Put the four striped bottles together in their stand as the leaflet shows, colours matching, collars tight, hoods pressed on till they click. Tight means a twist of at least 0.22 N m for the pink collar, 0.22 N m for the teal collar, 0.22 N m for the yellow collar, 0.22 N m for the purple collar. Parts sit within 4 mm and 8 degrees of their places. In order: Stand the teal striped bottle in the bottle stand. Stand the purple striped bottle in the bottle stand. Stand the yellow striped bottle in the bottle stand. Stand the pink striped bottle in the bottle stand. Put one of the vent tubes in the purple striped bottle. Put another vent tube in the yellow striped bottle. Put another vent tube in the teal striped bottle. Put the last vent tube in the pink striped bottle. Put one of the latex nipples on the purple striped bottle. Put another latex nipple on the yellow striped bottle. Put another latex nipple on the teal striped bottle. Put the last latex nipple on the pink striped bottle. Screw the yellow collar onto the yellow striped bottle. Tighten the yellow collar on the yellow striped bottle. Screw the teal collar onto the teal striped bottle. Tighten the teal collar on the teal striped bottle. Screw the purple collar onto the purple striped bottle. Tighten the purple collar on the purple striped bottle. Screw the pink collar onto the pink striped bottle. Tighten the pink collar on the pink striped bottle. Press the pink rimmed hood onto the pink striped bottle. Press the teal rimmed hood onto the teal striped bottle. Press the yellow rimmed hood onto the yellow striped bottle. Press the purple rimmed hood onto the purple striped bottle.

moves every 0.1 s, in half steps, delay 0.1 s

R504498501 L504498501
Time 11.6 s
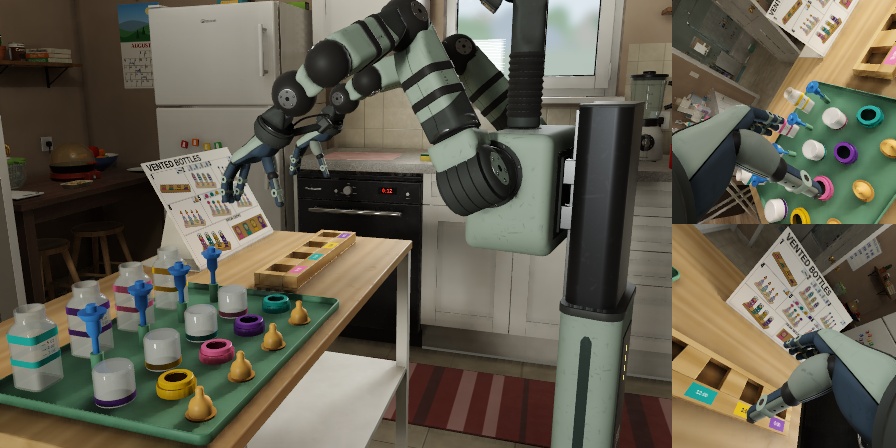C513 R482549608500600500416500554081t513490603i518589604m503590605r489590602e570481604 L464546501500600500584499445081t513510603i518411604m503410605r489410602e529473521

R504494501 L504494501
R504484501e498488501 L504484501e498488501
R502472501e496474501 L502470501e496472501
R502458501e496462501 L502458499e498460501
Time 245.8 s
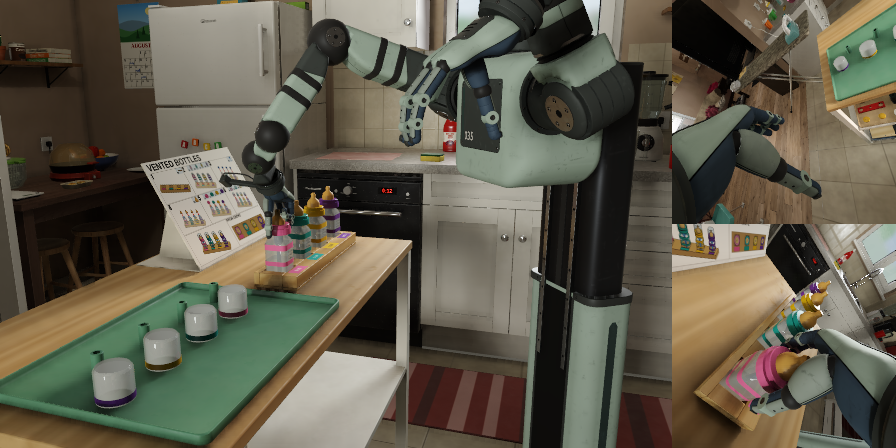C513 R465577578500600500517500599073t513497604i520582605m505582605r491534554e499473561 L529512406501600500597499526081t513510603i518411604m503410605r489410602e557438468

R501498502499396502500r500500501
R501498502499396502500
R499500502500396500500
R499500502500398500500
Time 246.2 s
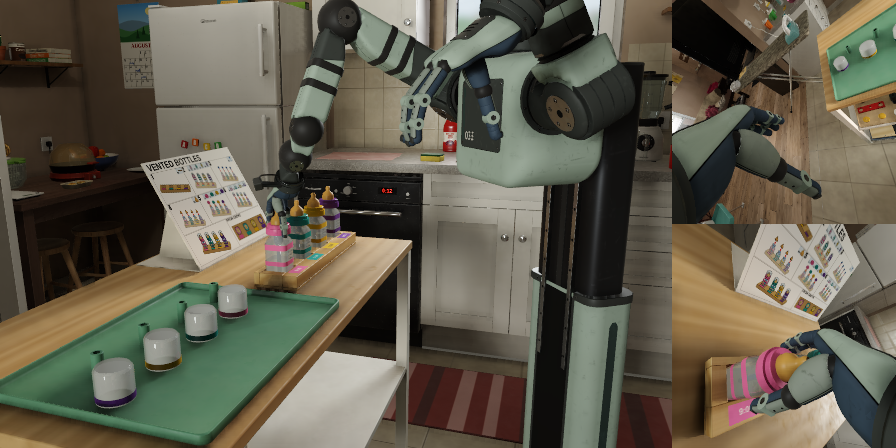C513 R465577578500600500443500582073t513497604i520582605m506582605r491534555e503465562 L529512406501600500597499526081t513510603i518411604m503410605r489410602e557438468

R501498502499406502500
R501498502498414501500e505482566
R501498502498418501500
R502498501499420502500
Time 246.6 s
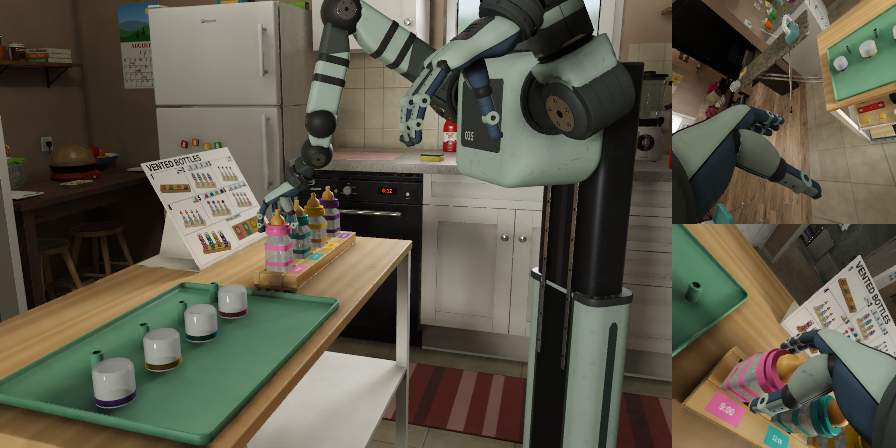C513 R466577578500600500404500528073t513497604i520582605m506582605r491534555e504461576 L529512407501600500597499526081t513510603i518411604m503410605r489410602e557439468

R499498502499420502500
R499498502500414500500
R499498502500408500500
R502498501500402500500
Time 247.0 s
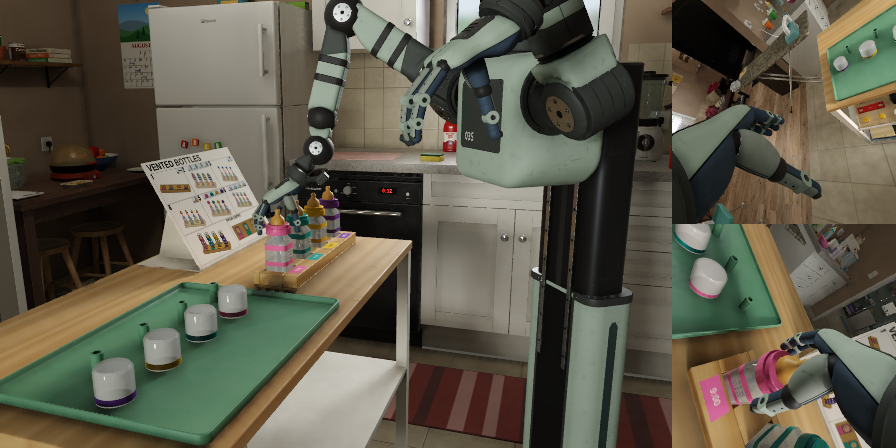C513 R465577578500600500405500469073t513497604i520582605m506582605r491534555e506462596 L529511407500600500597499526081t513510603i518411604m503410605r489410602e558438468

R502498501498396499500
R502498501498394499500
R504498501500392500500
R502498501500392500500
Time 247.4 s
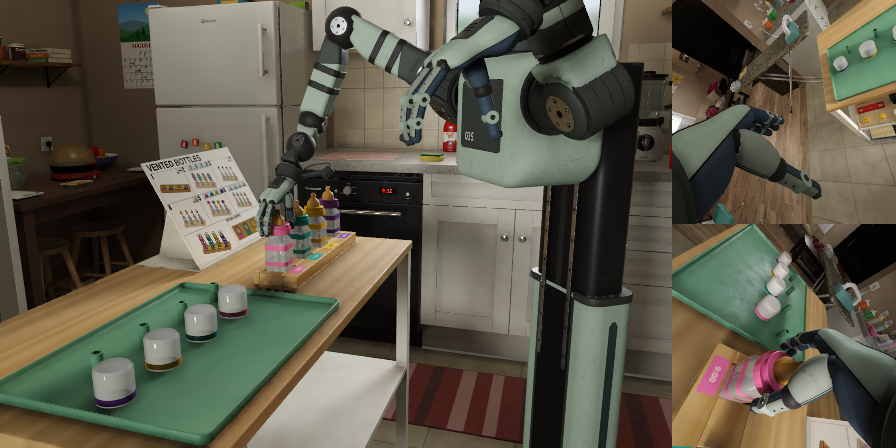C513 R465576578500600500461500408073t513497604i520582605m506582605r491534555e504469602 L528511407501600500597499526081t513510603i518411604m503410605r489410602e557439468

R502498501500394500500
R504498501500396500500
R504496501500396500500
R504496501500404500500
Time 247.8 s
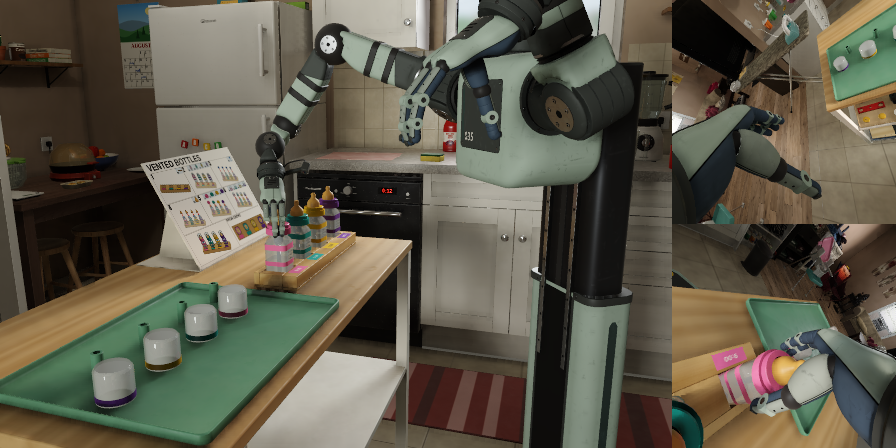C513 R465576578499600500528500404073t513497604i520582605m506582605r491534555e498479597 L528511407501600500597499526081t513510603i518411604m503410605r489410602e557438468

R504498501502420499500
R504498499502446499500
R502498499500476500500
hold
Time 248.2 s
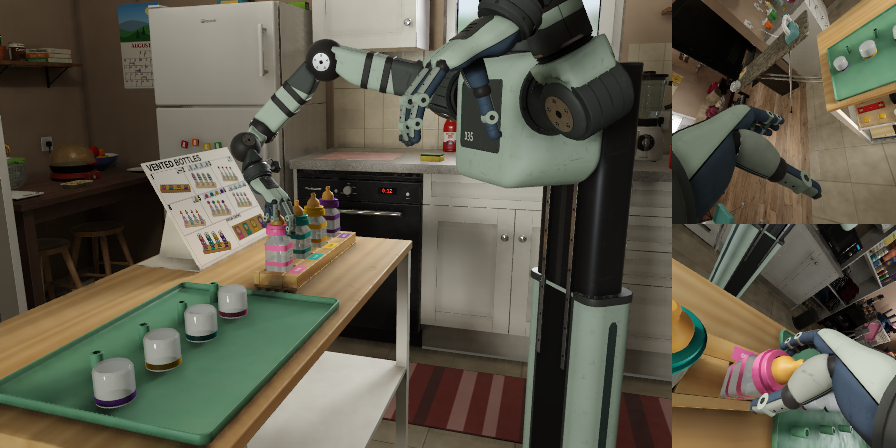C513 R465576578500600500571500430073t513497604i520582605m506582605r491534555e495485592 L528512407501600500597499526081t513510603i518411604m503410605r489410602e558438469

hold
hold
R502498501t500504500i500496500m500497500
Rt500505500i500494500m500495500
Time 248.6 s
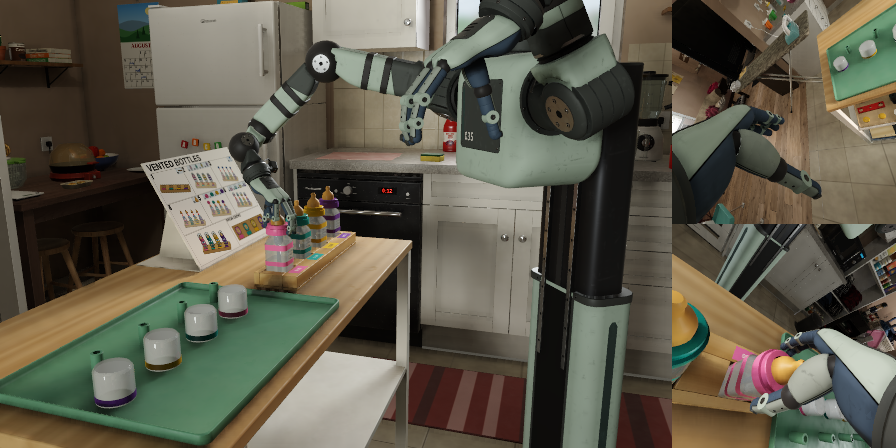C513 R465576578500600500572500430072t513497604i520582605m506582605r491534555e495485592 L529511407500600500597499526081t513510603i518411604m503410605r489410602e558438469

Rt500505500
Rt500505500i500494500m500495500
Rt500505500i500494500m500495500
Rt500505500i500494500m500495500
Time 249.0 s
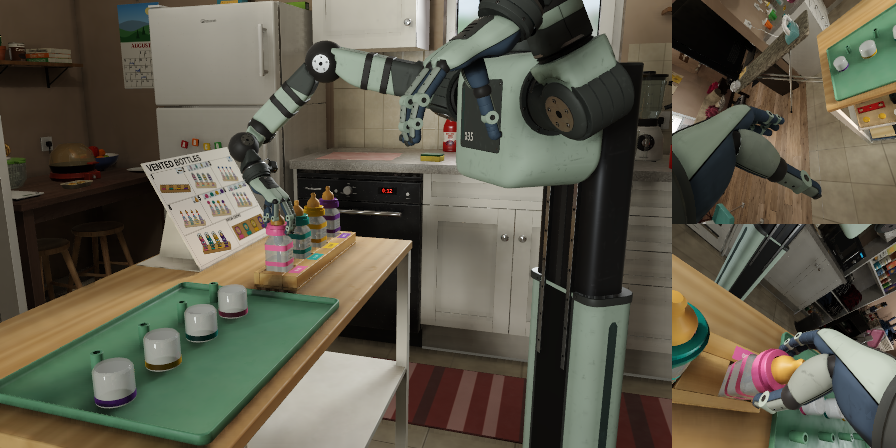C513 R465576578500600500571500430059t513504605i520574605m506576605r491534555e495485592 L528511407501600500597499526081t513510603i518411604m503410605r489410602e558438469

Rt500505500i500494500m500495500
Rt499500500i500499500m500495500
Rt500501500m500499500
Rt500510500i499496500m500497499r500500499
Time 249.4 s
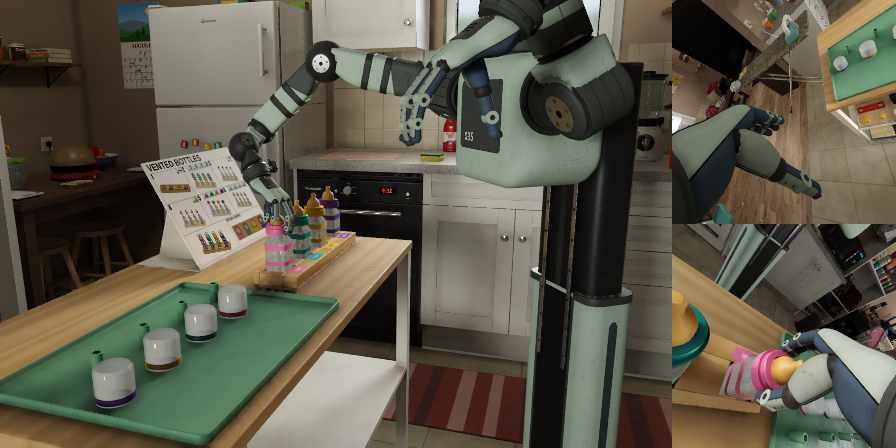C513 R465576578500600500571500430054t513505604i520571605m505571606r491534555e495485592 L528511407501600500597499526081t513510603i518411604m503410605r489410602e558438469

R502498501t501519499i499491500m500494499r500500497
R502498501500504500500t501524497i499488499m500490498
R502500499500526500500t501522497
R504500499500554500500t502522497i499487499m500489498r500500498
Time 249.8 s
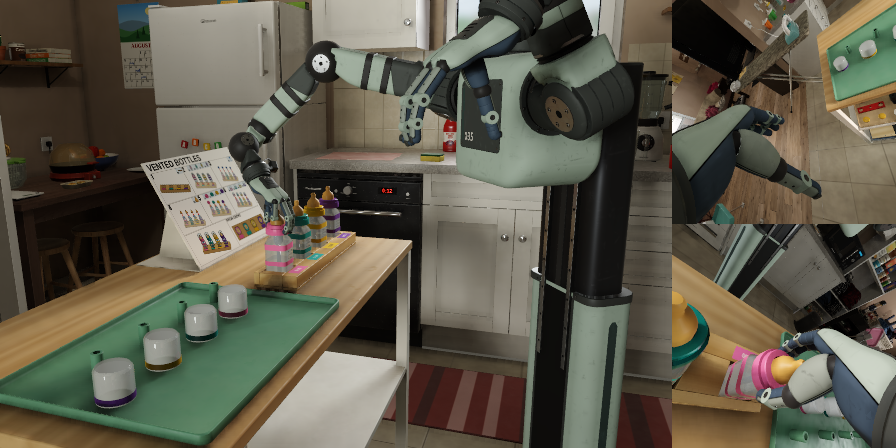C513 R465576578500600500566500425050t512508605i520571605m506572605r491534553e495484593 L528511407501600500597499526081t513510603i518411604m503410605r489410602e558438469

R504500499500582500500r500500498
R502500499500600500500r500500498
R502500499499606502500
R502500499499608502500m499489498r500501498
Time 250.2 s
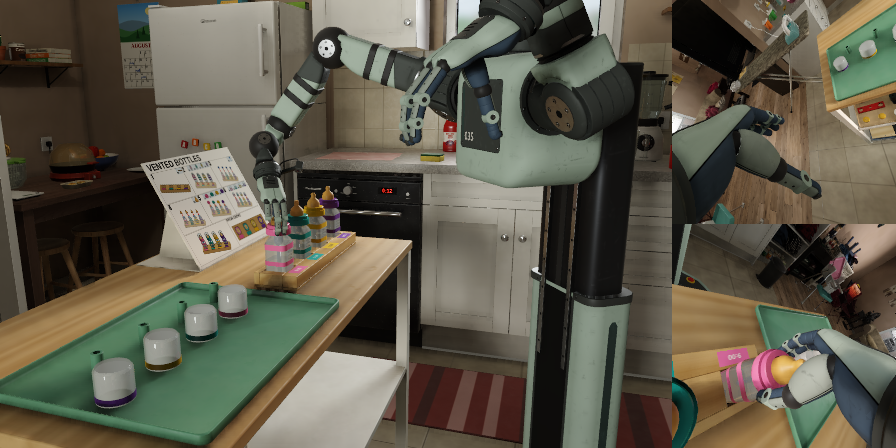C513 R465576578500600500504500400050t512508605i521570605m506571605r491534550e500474599 L529511407501600500597499526081t513510603i518411604m503410605r489410602e558438468

R502500499500608500500
R501500498500608500500
R501502498500608500500t503522497r500501498
R501502498499608502500
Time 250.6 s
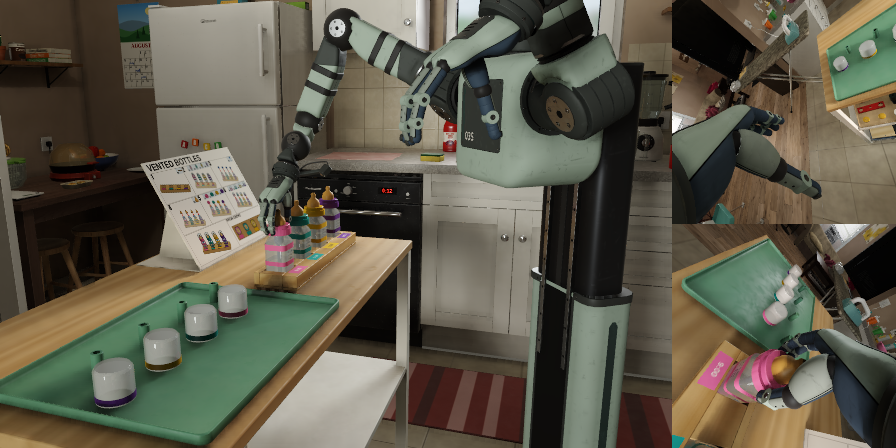C513 R465576578501600500431500428050t512508605i520570605m505571605r491535548e506465601 L529511407501600500597499526081t513510603i518411604m503410605r489410602e557439468

R502500499500602500500
R502502499500596500500e495480442
R501502498502590501500e489488428
R503502497502584501500
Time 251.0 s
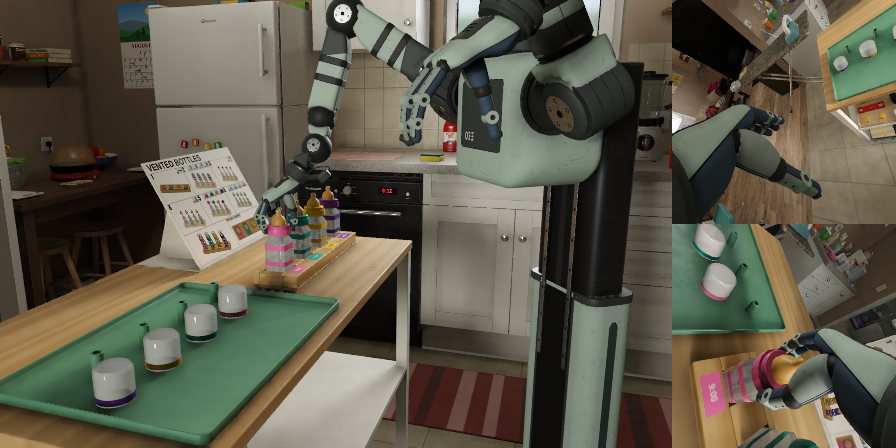C513 R465576579500600500400500498050t512508605i520570605m505571605r491536547e506460590 L528511407501600500597499526081t513510603i518411604m503410605r489410602e557438468

R501502498500580500500
R501502498500582500500t504523497i498488499
R501502498502586499500
R501502496502590499500
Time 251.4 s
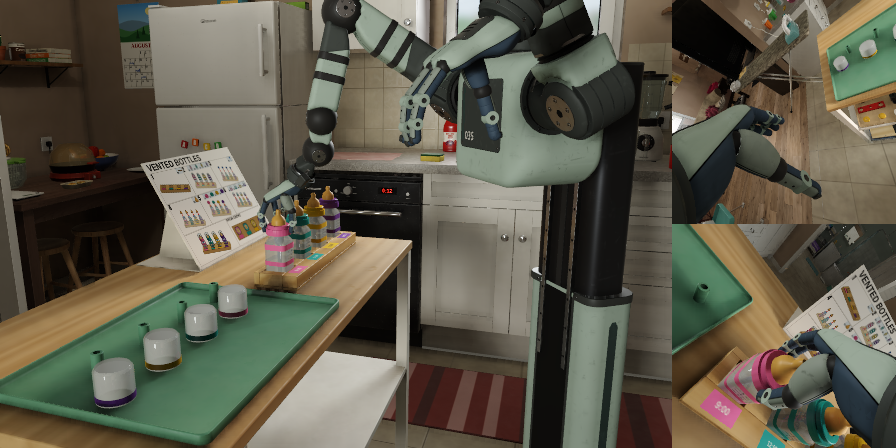C513 R465576579500600500413500549050t513508605i520570605m505571605r491536547e504461570 L528512407501600500597499526081t513510603i518411604m503410605r489410602e557438468

R503502497500600500500
R502502499500608500500
R502502499501610498500
R501500496501608498500
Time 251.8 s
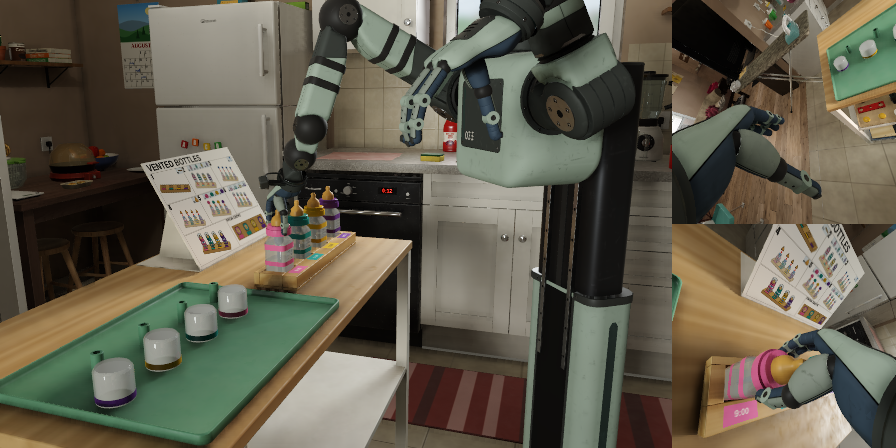C513 R466576579500600500479500598050t513508605i520570605m505571605r491536547e502467561 L529512407501600500597499526081t513510603i518411604m503410605r489410602e557438468

R501500496500608500500
R502500499498604499500
R502500499498590499500
R502500499498572499500
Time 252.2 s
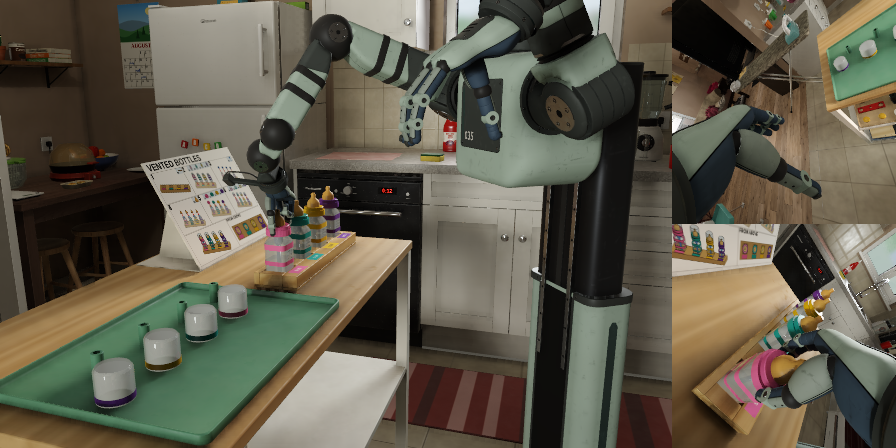C513 R466576578500600500543500590050t513508605i520570605m505571605r491536547e497477563 L528512407501600500597499526081t513510603i518411604m503410605r489410602e557438468

R502500499500556500500
R502500499500542500500
R502500499498532499500
R502500499498526499500
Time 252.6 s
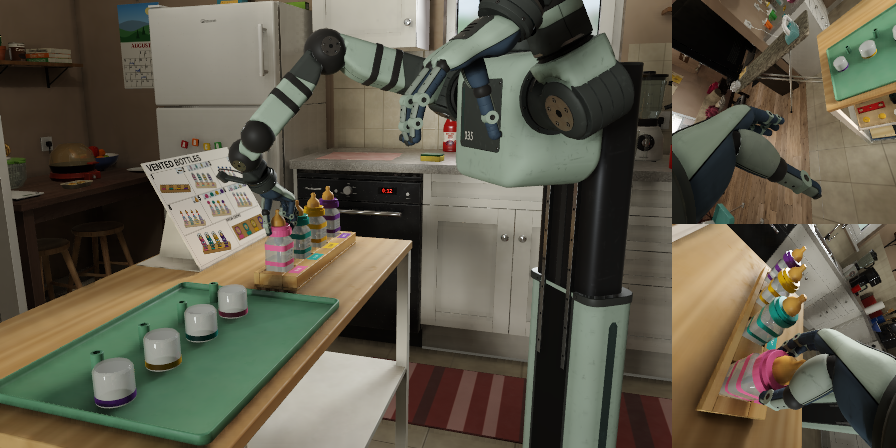C513 R465577578500600500570500571050t508508604i521570605m506571605r491536547e495482565 L528511407501600500597499526081t513510603i518411604m503410605r489410602e557438468

R502500499500520500500t510522497
R502500499500514500500
Rt513521497
hold
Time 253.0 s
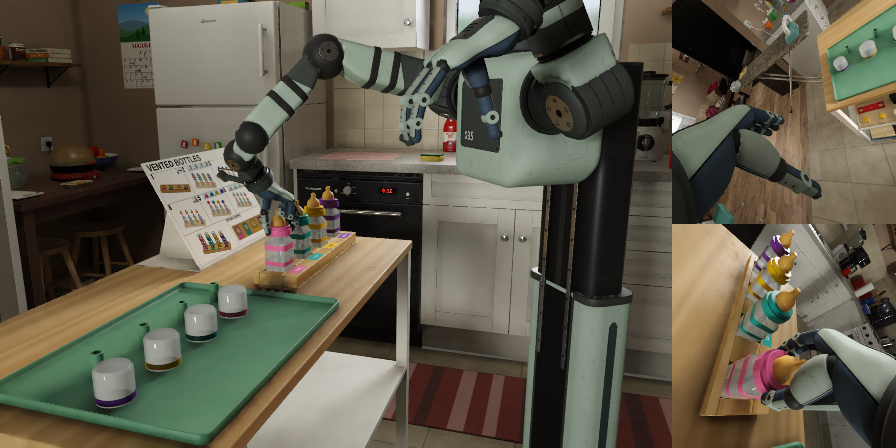C513 R465577578500600500577500564049t507509604i522570605m506571605r491536547e494483566 L528511407501600500597499526081t513510603i518411604m503410605r489410602e557438468

Rt515522497i496487498
hold
R504500499500508500500
R502500499499520502500t516522496
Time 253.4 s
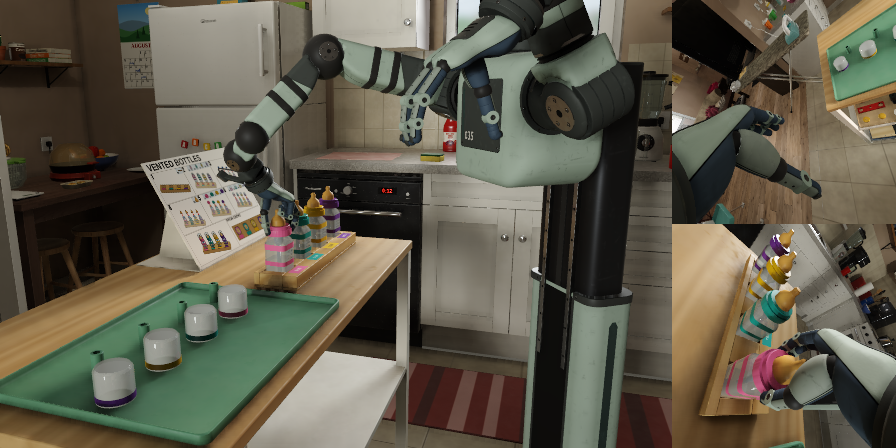C513 R466577578500600501578500562049t508509604i522570605m506571605r491536547e494484566 L529511407501600500597499526081t513510603i518411604m503410605r489410602e557438468

R502500501498526501500
hold
R502498501500508500500
hold
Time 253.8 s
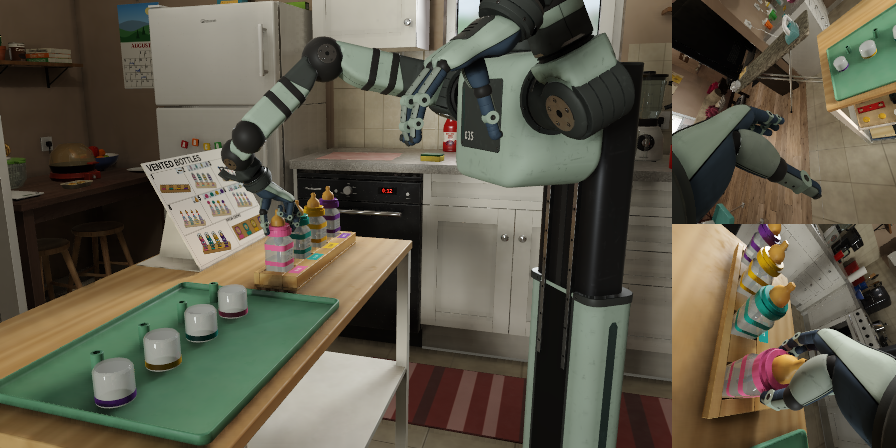C513 R466577578500600500583500555049t508509604i522570605m506571605r491536547e494485568 L529511407501600500597499526081t513510603i518411604m503410605r489410602e557438468

hold
Rt509512499i497492499m499494499
Rt501501500i500499500m500499500
Rt500499500i500501500m500501500
hold
